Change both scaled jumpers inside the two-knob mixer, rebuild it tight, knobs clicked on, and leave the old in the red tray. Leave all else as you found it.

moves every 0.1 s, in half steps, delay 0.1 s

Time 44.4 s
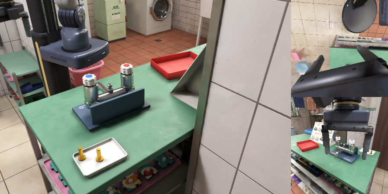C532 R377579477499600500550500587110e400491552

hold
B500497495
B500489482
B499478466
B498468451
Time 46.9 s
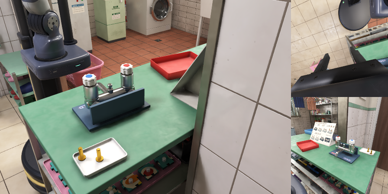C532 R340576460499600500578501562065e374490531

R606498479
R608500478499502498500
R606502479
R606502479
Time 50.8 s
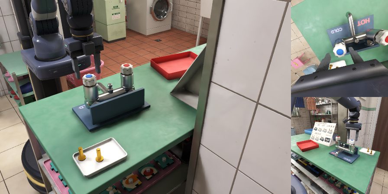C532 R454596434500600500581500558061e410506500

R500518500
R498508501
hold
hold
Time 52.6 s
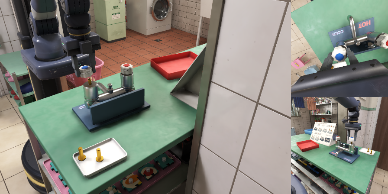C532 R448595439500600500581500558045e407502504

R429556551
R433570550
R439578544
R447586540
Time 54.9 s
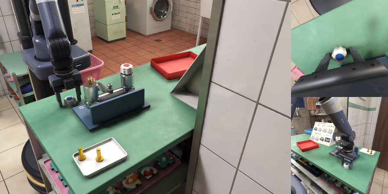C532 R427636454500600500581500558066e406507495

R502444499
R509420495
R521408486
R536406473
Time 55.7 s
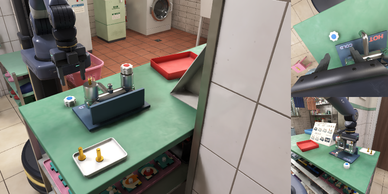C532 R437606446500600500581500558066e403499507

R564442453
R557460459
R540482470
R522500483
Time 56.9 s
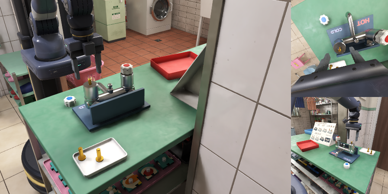C532 R454594434500600500581500558066e410506500

R499556502
R498562501
R498552501
R498534501
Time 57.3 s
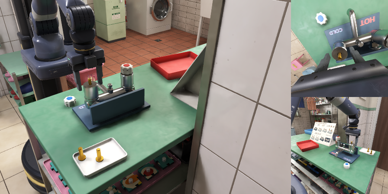C532 R454607434500600500581500558066e412508497

R499518502
R498508501
hold
hold
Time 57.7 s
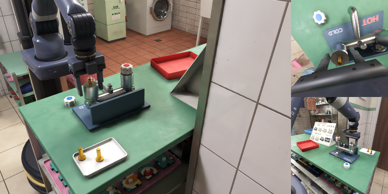C532 R454610434500600500581500558066e413510496

hold
R499498502500500500460
R499498502500500500460
R498498501500500500460
R498498501500500500460
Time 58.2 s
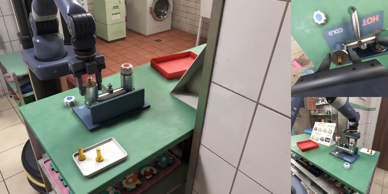C532 R454610434500600500581500558049e413510496

R498498501500500500490
R499498502500500500490
R501488502500500500490
R498468501
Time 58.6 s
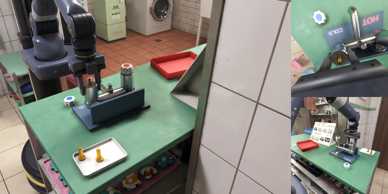C532 R454610434500600500581500558049e413510495

R498442501
R498422501
R498422501
R495436497
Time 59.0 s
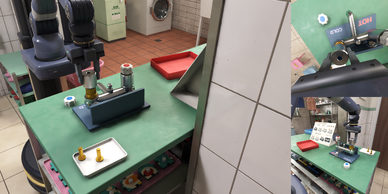C532 R454595434500600500581500558049e411506500

R485464483
R471496462
R458526447
R452552439
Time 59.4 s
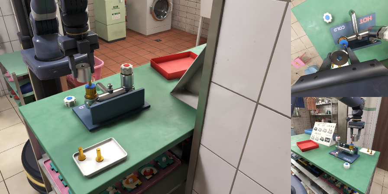C532 R450592429500600501581500558049e409506498

R449572437
R452582441
R461590451
R468596461
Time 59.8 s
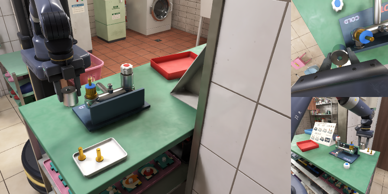C532 R440608415500600501581500558049e408514487

R478596473
R486586485
R493566496
R496544501
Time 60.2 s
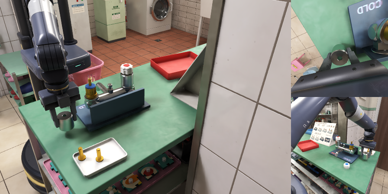C532 R436628410500600501581500558049e409524477

R499524502
R501512502
hold
R500502500
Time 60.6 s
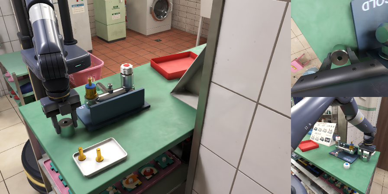C532 R436633410500600500581500558049e409527475

hold
hold
R499502502
R499502502500500500512
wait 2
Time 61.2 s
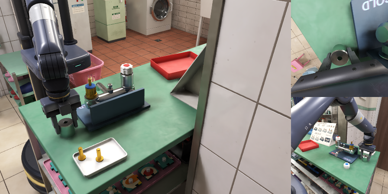C532 R436633410500600500581500558059e409528475

hold
R501488502
R501470502
R501446502499504498500
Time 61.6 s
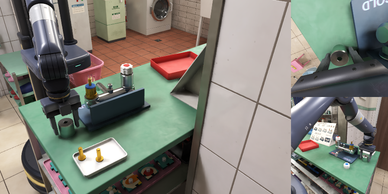C532 R436633410500600500581500558061e409527475

R502426506499510498500
R506416513500518500500
R515418523501526502500
R524426533500532500500
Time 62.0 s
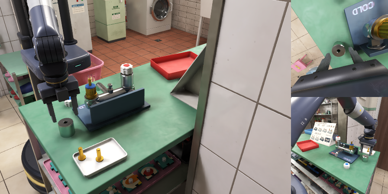C532 R437618411500600500585500552061e408520480

R525432539500536500500
R528440540500536500500
R531444543502536499500
R532448547502534499500
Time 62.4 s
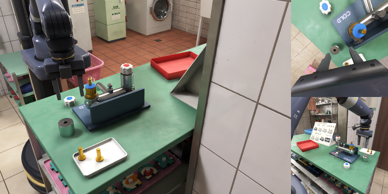C532 R443602420500600500597500525061e408511491

R535450551500534500500
R535460552500532500500
R534474549502526499500
R525490537502520499500
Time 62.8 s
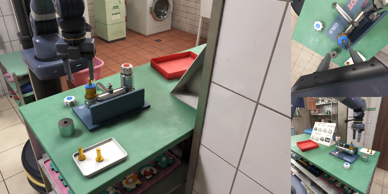C532 R450594429500600499600500503061e409506498

R514504521500512500500
R505508509500506500500
R501506502
R498504501
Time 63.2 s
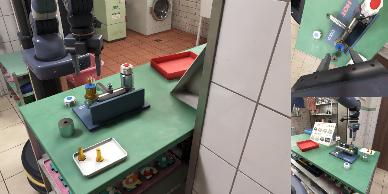C532 R454593434500600500600500492061e410505500

R498502501500500500500
hold
hold
R498516501500500500490
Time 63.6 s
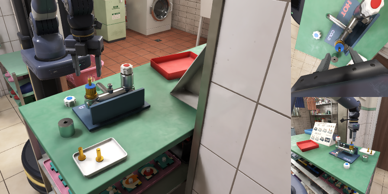C532 R454594434500600500600500492061e410505500

R498538501
R498558501
R498564501
R497556503
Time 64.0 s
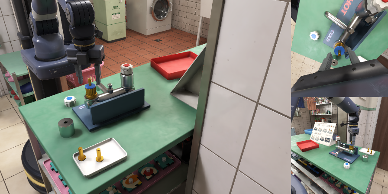C532 R454604434500600500600500492051e412507498

R498536501
R498518501
R498508501
hold
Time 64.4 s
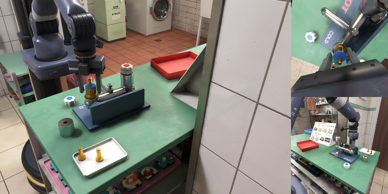C532 R454611434500600500600500492051e413510495

hold
hold
R499498502500500500460
R499498502500500500460
R498498501500500500460
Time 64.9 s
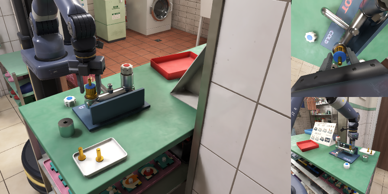C532 R454611434500600500600500492039e414510495

R498498501500500500461
hold
hold
R498498501500476500500
R498496501499434498500
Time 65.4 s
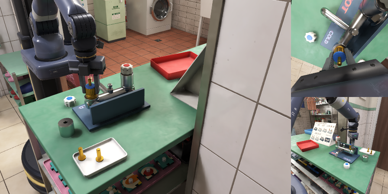C532 R454611434500600500600500492035e414510495

R498494501499402498500
R498492501499392498500
R498492501499390498500
R498492501499392498500
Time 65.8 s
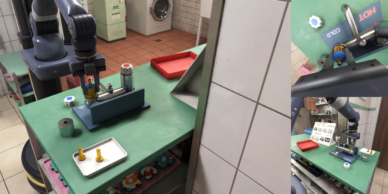C532 R454611434499600500585500552035e414510495

R498492501499392498500
R498492501499394498500
R498492501499392498500
R498492501501392498500
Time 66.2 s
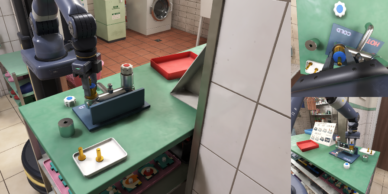C532 R454611434499600500522500598035e414510495

R498492501501394498500
R498492501501394498500
R498492501501392498500
R498492501501392498500
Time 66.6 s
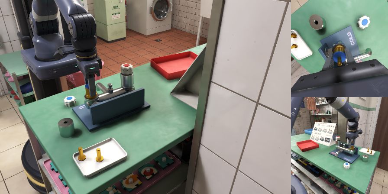C532 R454611434499600500436500577035e414510495

R498492501499394498500
R498492501499394498500
R498492501499392498500
R498492501499392498500
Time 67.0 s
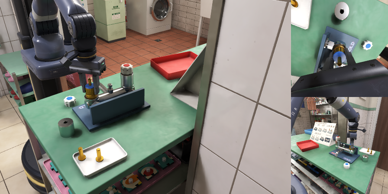C532 R454611434500600500402500518035e414510495

R498492501499416498500
R498492501499460498500
hold
hold
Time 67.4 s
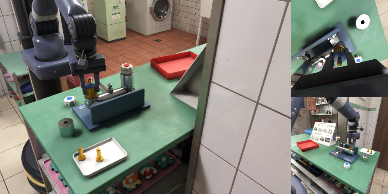C532 R454611434499600500408499461035e414510495

R498492501499500498511
hold
hold
hold
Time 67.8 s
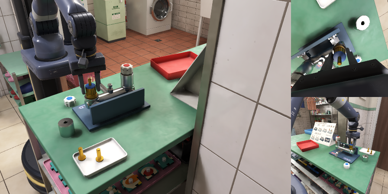C532 R454610434500600500408500460045e413510496

R499502502502508499500
R497502503502544499500
R497502503500584500500
R499502502501602502500
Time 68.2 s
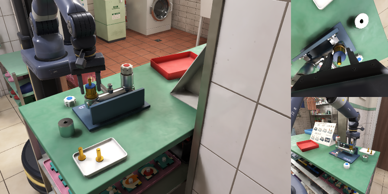C532 R454610434500600500404500473046e413510495

R500502500501606502500
R498502501500606500500
R498500501500606500500
R498498501500604500500
